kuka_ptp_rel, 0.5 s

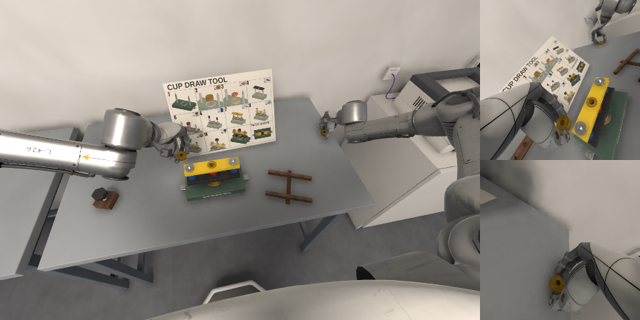R joints 59 63 -108 68 32 -16 94, 714 -530 868, 0 0 -100, 97 -25 0, 44, tips 14 21 134, 26 81 136, 7 81 135, -11 44 71. L joints 81 57 -105 127 27 -48 83, 562 87 1043, 1 1 -100, -83 55 0, 23, tips 15 -28 134, 26 -69 136, 7 -66 135, -11 -46 60. Torso joints 865. Base. Camera 129 -16 1555, 59 -12 -80, -20 -98 0

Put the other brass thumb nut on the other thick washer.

R: PTP_REL {A1 -0.57, A2 -0.41, A3 0.36, A4 -0.70, A5 -0.35, A6 0.25, A7 0.14}
R: GRIP(43.5)
L: PTP_REL {A1 -1.02, A2 -1.80, A3 -0.87, A4 -0.73, A5 -2.68, A6 -0.14, A7 1.72}
L: GRIP(8.4)
L: SET_thumb({thumb_x -1.0, thumb_y -0.2, thumb_z -0.9})
SET_torso({t1 4.4})
